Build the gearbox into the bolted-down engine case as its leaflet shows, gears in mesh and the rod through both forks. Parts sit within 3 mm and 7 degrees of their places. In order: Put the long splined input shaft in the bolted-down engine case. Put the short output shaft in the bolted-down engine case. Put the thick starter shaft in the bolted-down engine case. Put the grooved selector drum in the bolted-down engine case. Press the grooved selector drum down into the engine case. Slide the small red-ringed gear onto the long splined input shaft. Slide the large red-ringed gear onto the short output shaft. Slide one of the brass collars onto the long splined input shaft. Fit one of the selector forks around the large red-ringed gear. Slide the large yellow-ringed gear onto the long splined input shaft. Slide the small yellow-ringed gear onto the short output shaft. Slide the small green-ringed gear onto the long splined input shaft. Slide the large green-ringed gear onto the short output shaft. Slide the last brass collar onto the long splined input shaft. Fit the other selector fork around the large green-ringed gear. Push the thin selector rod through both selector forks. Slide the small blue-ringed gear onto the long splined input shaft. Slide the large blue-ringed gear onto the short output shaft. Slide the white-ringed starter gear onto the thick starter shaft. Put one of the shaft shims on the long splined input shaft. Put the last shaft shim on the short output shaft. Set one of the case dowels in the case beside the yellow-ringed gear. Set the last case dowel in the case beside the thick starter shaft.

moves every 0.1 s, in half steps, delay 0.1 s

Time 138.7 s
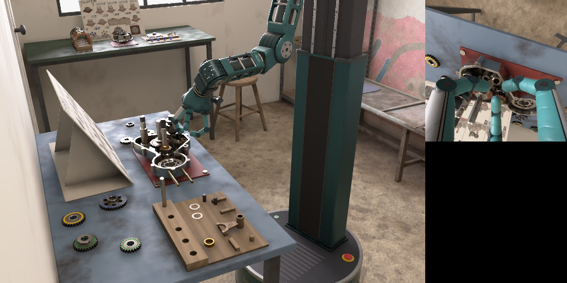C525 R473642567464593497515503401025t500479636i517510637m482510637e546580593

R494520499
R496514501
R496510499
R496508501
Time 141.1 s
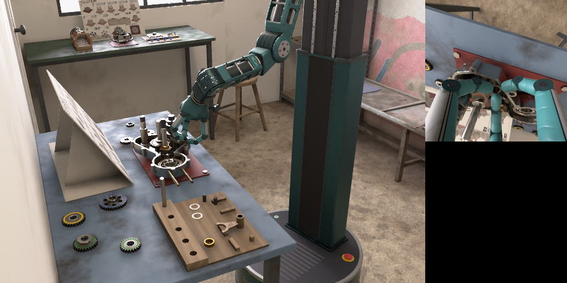C525 R471648567464593497515502401016t500485636i517510637m487507636e544580592

R502490500t500505497i493496497m507496495
R502488500t500504498i497498499
R502488500t500503499i497498499m504498498
R500490500t500498503i503502504m498501504
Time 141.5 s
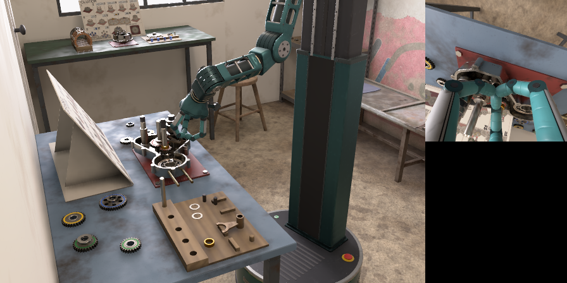C525 R471646567464593497515502401001t500490633i507504632m493504632e544580592

Rt500501503i500500504m500500504
Rt500502503i499500504m501499503
Rt500504501i497499502m503498501
Rt500505500i496498500m504498500
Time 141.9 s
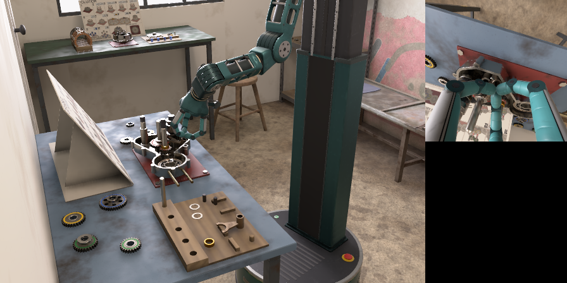C525 R471644567464593497515502401002t500491636i508505636m492504636e544580593

R504494499t500502498i497499498m503498498
R511486496t500503498i496498497m504497497
R522482490t500504497
R531486480
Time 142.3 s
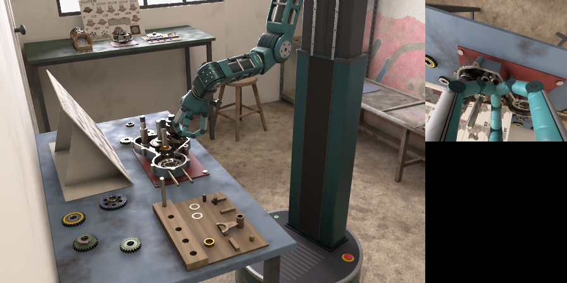C525 R472643567464593497515502401000t500492637i507504637m493504637e545580593

R532492478
R527494481
R514496489
hold
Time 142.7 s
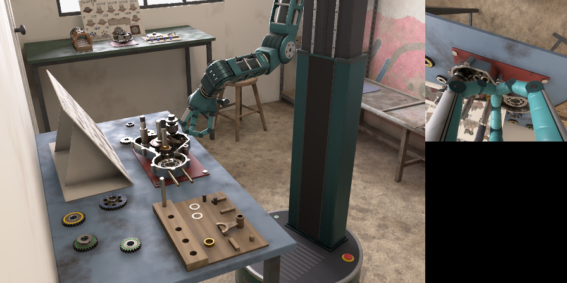C525 R478641563464593497515503401000t500493637i507504637m493504637e548581593

R500500500
R500500500
hold
Rt500499501i500500501m501500501
Rt500485510i512507511m488507510
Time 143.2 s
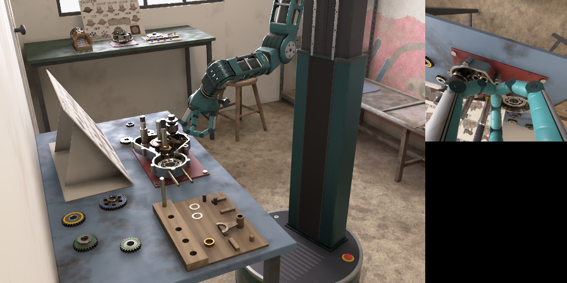C525 R478641562464593497515502401000t500492637i507504637m493504637e548581593

Rt500452519i535520518m465520518
Rt500438515i559534514m441534514
Rt500449505i551529505m455526507
Rt500470497i532519497m470517497
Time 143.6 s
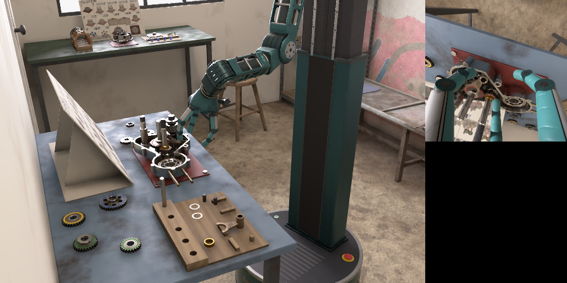C525 R478641562464593497515502401102t500439657i551529657m450529657e548581593

Rt500484496i514508496m485509496
hold
hold
Rm498501499
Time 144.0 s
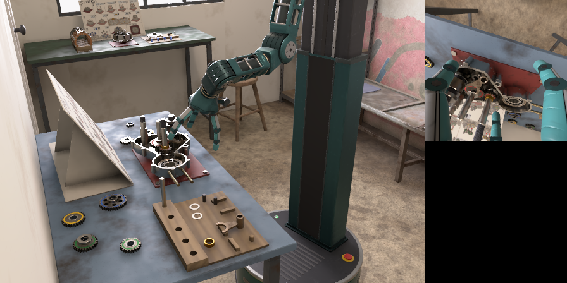C525 R478641562464593497515502401148t500416653i572542653m428541653e548581593

Rt500502500i499500500m500500499
Rt500512500i494497500m505497500
Rt500513500i490494500m510494500
Rt500510500i491495500m510494500
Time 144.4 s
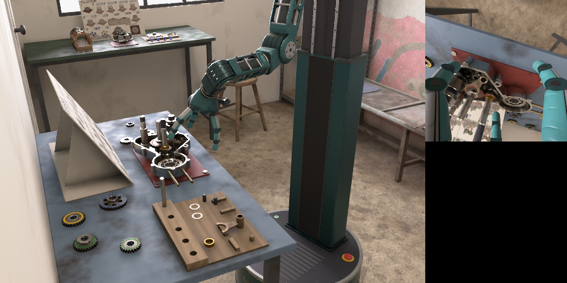C525 R478641562464593497515502401140t500424653i569540653m431540653e548581593

Rt500506499i491495499m509495499
Rt500505500i491495500m509495500
Rt500504500i491495500m510494500
Rt500505500i490494500m510494500
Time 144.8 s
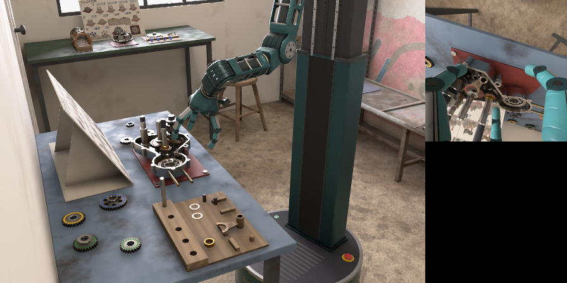C525 R478641562464593497515502401118t500432652i558534653m442533652e548581593

Rt500507500i490494500m510494500
Rt500508500i490494500m510494500
Rt500508500i490494500m510494500
Rt500508500i490494500m510494500
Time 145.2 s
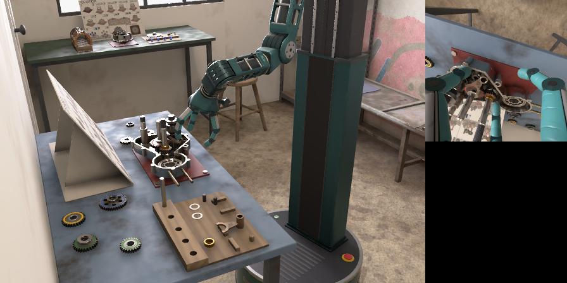C525 R478641562464593497515502401094t500440653i546527653m454526653e548581593

Rt500508500i490494500m510494500
Rt500508500i489494500m511494500
Rt500511500i489494500m511494500
Rt500512500i489494500m511494500
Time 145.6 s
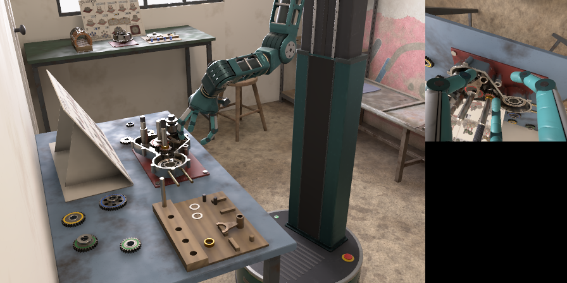C525 R478641562464593497515502401065t500452653i532519653m468518653e548581593

Rt500512500i489494500m511494500
Rt500512500i495497500m505497500
Rt500512500i495497500m505497500
Rt500512500
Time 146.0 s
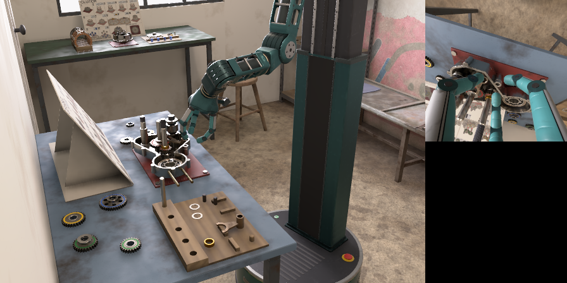C525 R478641562464593497515502401039t500467653i522513653m478512653e548581593

Rt500502499i494497498m506497498
Rt500501500i498499500m501499500
Rt500501500i499499500m501499500
Rt500508498i494496497m506497497
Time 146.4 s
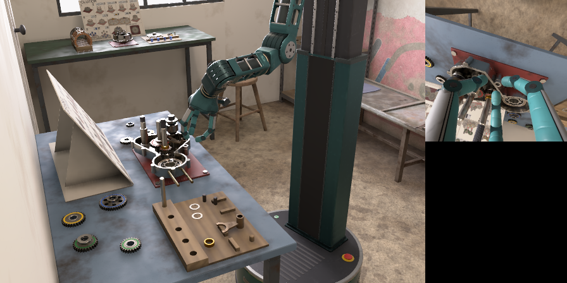C525 R478641562464593497515502401029t500473652i518510652m483510652e548581593

Rt500501500i501500500m499501500
Rt500502501
Rt500500501
hold
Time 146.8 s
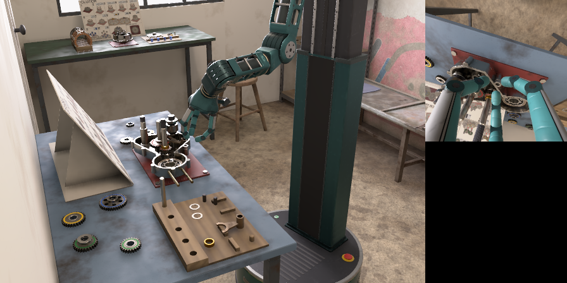C525 R478641562464593497515502401025t500477652i517510652m483510652e548581593

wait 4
R498500500502500498500
R498498500501502496500
R496498503503504493500
R494498503503504493500
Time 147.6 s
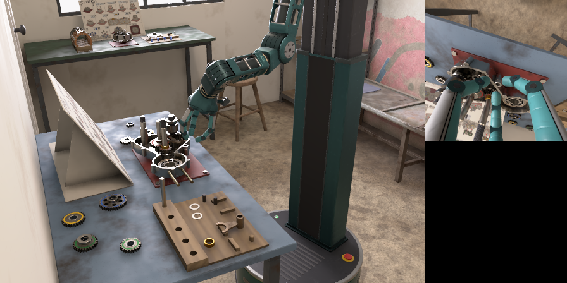C525 R478640562465594498514503401027t500478652i519511652m481511652e548580592

R494496503504506491500
R493496503504506489500
R493496505504506487500
R491496506506506487500
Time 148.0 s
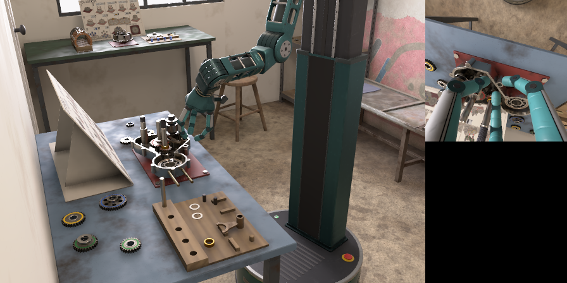C525 R477640563471596501511505401027t500478652i519511652m481511652e544579590

R491496506506508487500
R491496506506508487500
R491496506506508487500
R493494505506508487500
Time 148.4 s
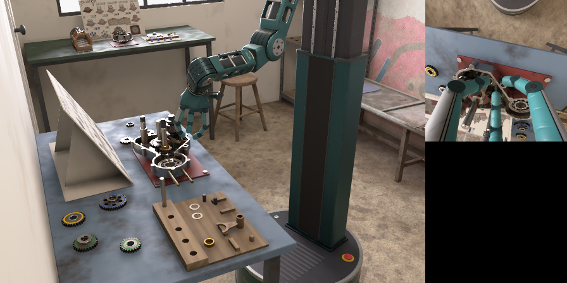C525 R476639565481598506506507400027t500478652i519511652m481511652e538576586

R493494505506508487500
R493496505506506489500
R493496505504506489500
R495496505504504489500
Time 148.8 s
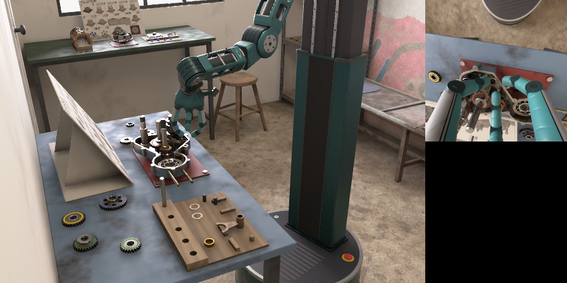C525 R474638566490599511502511401027t500478652i519511652m481511652e531573583

R494496503502504491500
R496498503503504495500
R496500501502502498500
R498500500502500498500
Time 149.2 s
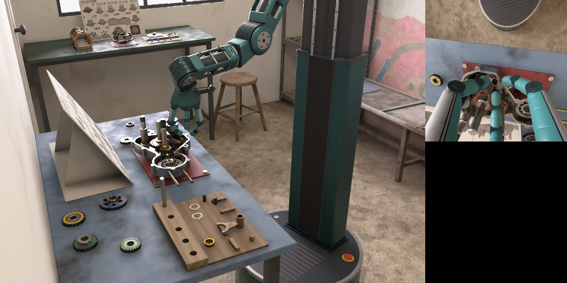C525 R474638567496599513499513401027t500478652i519511652m481511652e527570581

hold
hold
hold
R496510501
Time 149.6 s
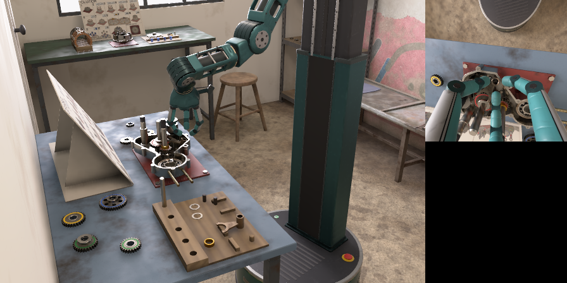C525 R473638567497599514499514401027t500478652i519511652m481511652e526569580

R492518500
R490520500
R492518500
R494516501
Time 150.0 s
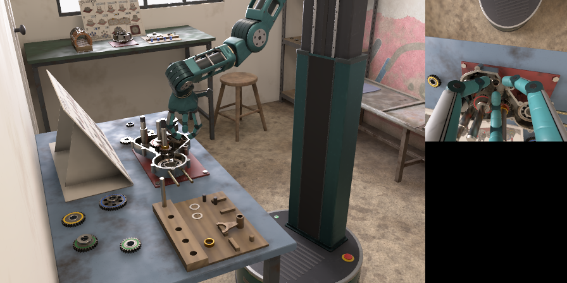C525 R472641567498599514499514401027t500478652i519511652m481511652e524567579

R498516502
R500512502
R500510502
R500506500
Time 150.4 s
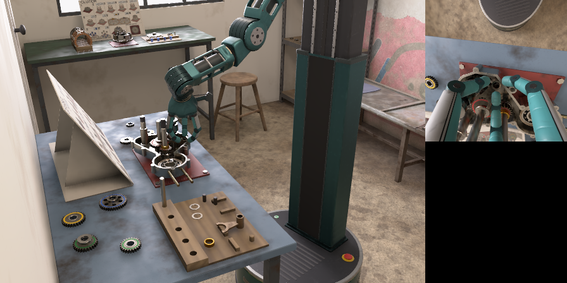C525 R471644567497599514499514401027t500478652i519511652m481511652e523566578

hold
hold
hold
R500502502
hold
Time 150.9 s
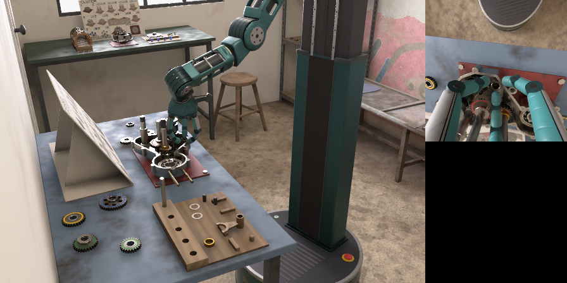C525 R471645567497599514499514401027t500478652i519511652m481511652e522566578

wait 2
Rt500505500i496498500m504498500
hold
Rt500505500i496497500m504498500
Rt500505500i495497500m504497500
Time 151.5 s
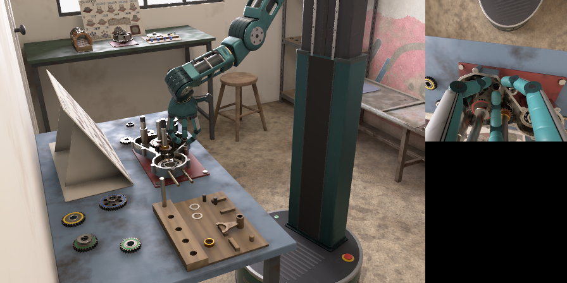C525 R471645567497599514499514401021t500482652i516509653m483510652e522566578

Rt500505500i499500500m504497500
Rt500501499i498499499m501499499
Rt500505497i492495496m508496496
hold
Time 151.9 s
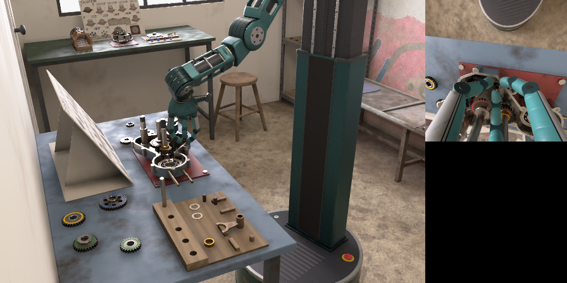C525 R471645567497599514499514401017t500485653i515509653m485509653e522566578

Rt500506498m508495496
Rt500507497i492495496m509495495
R500500500
R502498502i491495496
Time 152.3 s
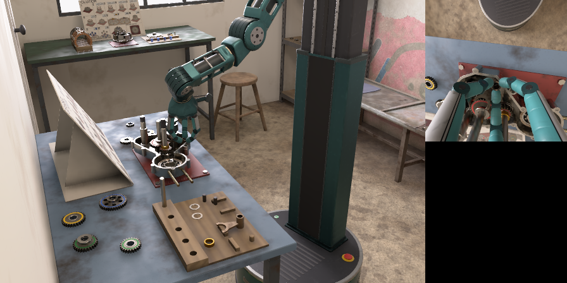C525 R471645567497599514499514401014t500485652i513508652m486508652e522566578

R503496504
R505492503m510494495
R505490503t500505498i490494495
R507490503t500502499i496498497m503498498
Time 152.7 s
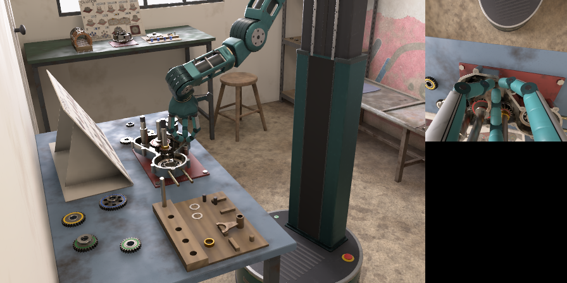C525 R472644568497599514499514401005t500489650i509505651m491505650e523567579

R504488501t500501500i498499499m501499500
R504486499t500497503i503502503m496502504
R502490498t500500503i501501503m498501504
R502494500t500501502i499500502m500500502
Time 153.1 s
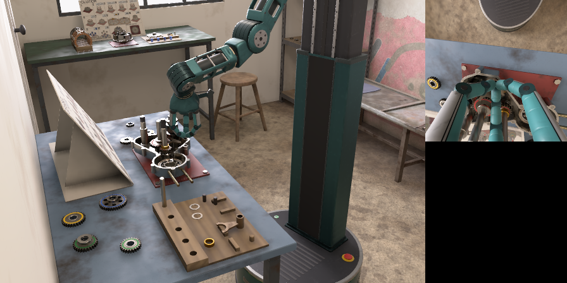C525 R473641568497599514499514401002t500490651i508505650m492505650e525569580

Rt500505500i497498500m504498500
Rt500505500i496498500m505497500
Ri496498500
Rt500504498i495497498m505497498
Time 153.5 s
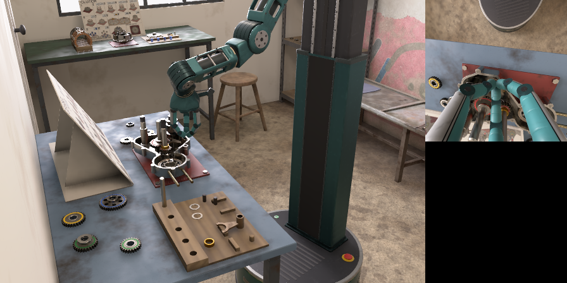C525 R473641568497599514499514401001t500492653i508504653m492505653e526569580

Rt500506497i493496496m506496496
R507494497500496500500
R515486493500492500500
R517486493498482498500
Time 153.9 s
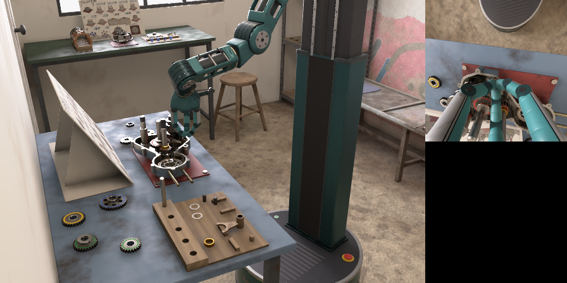C525 R474640568497599514501514401000t500493653i507504653m493504653e526569581

R511490496497470496500t500506497
R506494497497462496500
R504498497497462496500
R503500495497462496500
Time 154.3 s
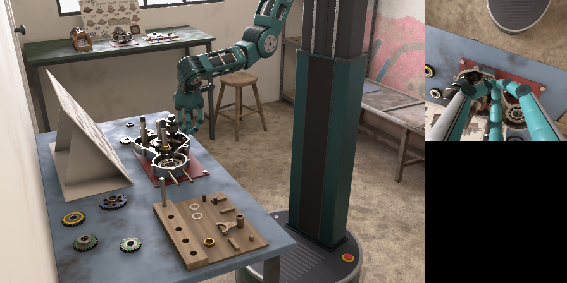C525 R476638566497599511523512403000t500493653i507504653m493504653e532573583

R501500496497462496500i494497497
R502498498497462496500
R502498498495462497500t500505497
R502500498496462499500i495497497
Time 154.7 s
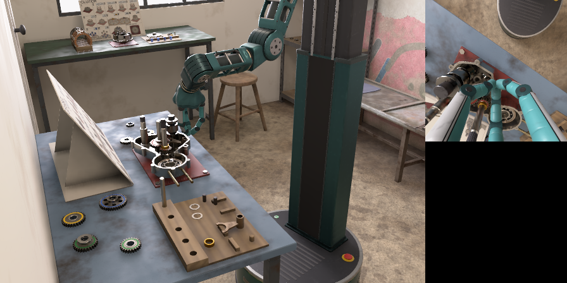C525 R476638566497600508548509413000t500493653i507504653m493504653e537576586

R502500498496462499500
R501500496497462496500
R502498498497462496500
R502500498495462497500m505497497
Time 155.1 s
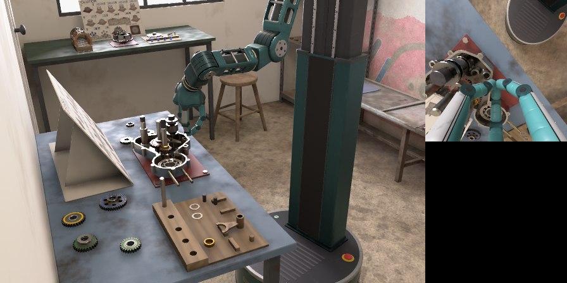C525 R477638565497600505568506427000t500493653i507504653m493504653e542579590

R502500498495462497500
R501500496497462496500
R499498496498462498500
R500498498496464499500
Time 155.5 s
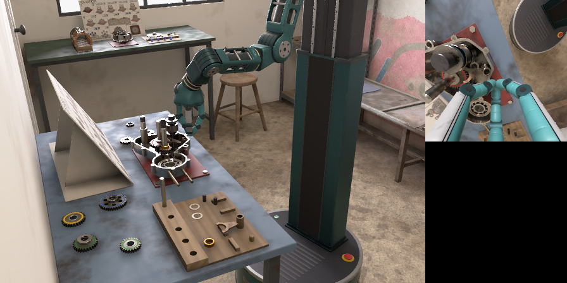C525 R477637564499600502587502451000t500493653i507504653m493504653e545580594

R502500498495466497500
R502500498498478498500t500504498
hold
hold
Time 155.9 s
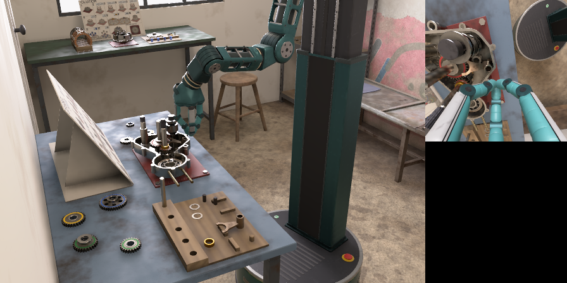C525 R477637564500600500595500469000t500492653i507504653m493504653e547581596

R498500498i496498497
R496500501t500495500i504502500m497502500
R494500501t500481500i520512501m481511501
R493502503t500464500i531518500m469518500
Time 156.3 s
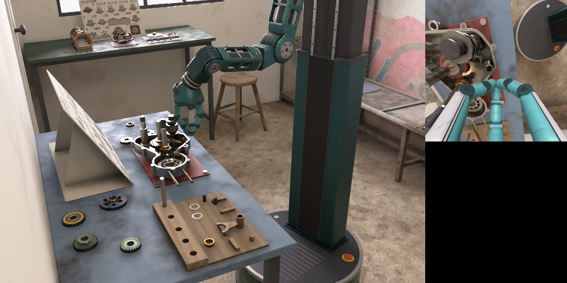C525 R477637564500600500595500469003t500490653i509505653m492505653e547581596

R489502504t500473500i529517500m472516500
R487502505t500480499i518510499m482510499
R485504505t500492499
R485504505i502501499
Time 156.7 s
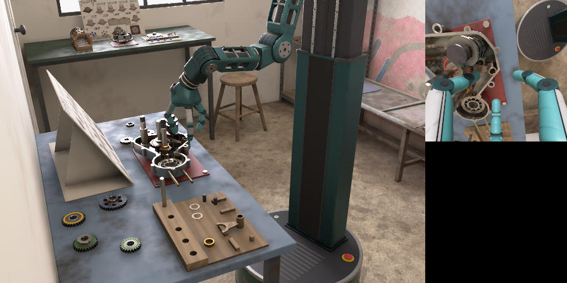C525 R474638564500600500595500469072t500456653i539523653m462522653e546581596

R485502507
R485502507t500501500i499500500
R485504507t500501500
R487504505
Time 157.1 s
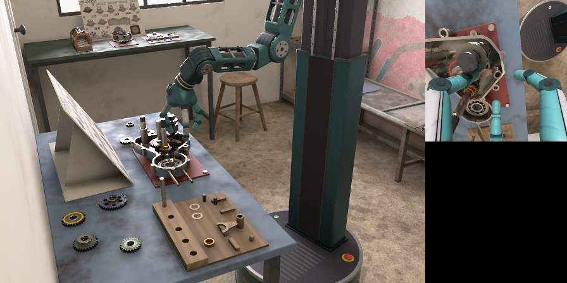C525 R471638566500600500595500469075t500454652i540523652m460523653e544580596

R489502504
R489502504
hold
R496500501
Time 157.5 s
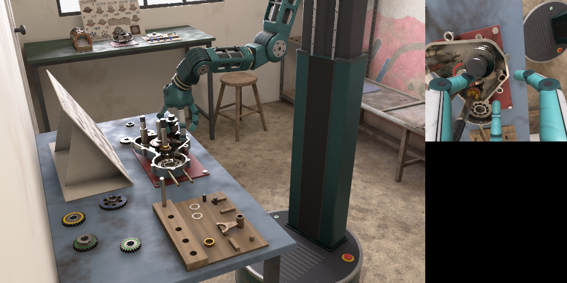C525 R469639567500600500595500469075t500455652i539523653m460523653e542580595

R498500500
hold
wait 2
R500506502
R501512504
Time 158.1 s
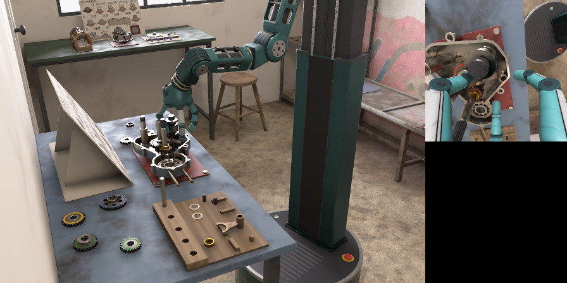C525 R468639567500600500595500469075t500455652i539523653m460523653e542580595

R501514504
R498510500
R498508500
R498506500
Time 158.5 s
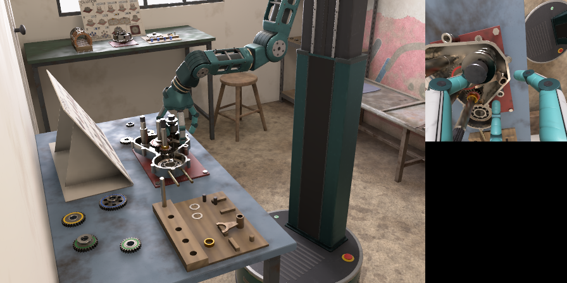C525 R468641567500600500595500469075t500455652i539523653m460523653e542580595

R500506500
R500504498
R498504498
hold
